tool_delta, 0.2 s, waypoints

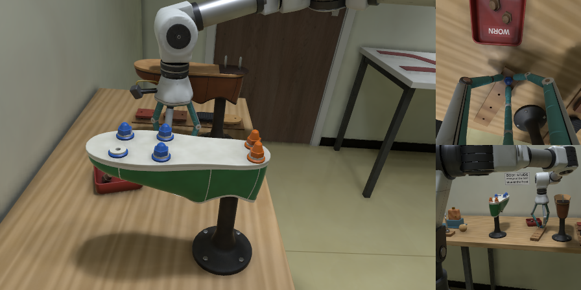R -70 444 680, 0 100 0, 13 0 99, 27, tips 0 -20 199, 17 10 199, -17 10 199. Camera 477, 5 51 86, 100 -9 0

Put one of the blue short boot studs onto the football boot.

R500500502501500500501t500500500i500500500m501499499
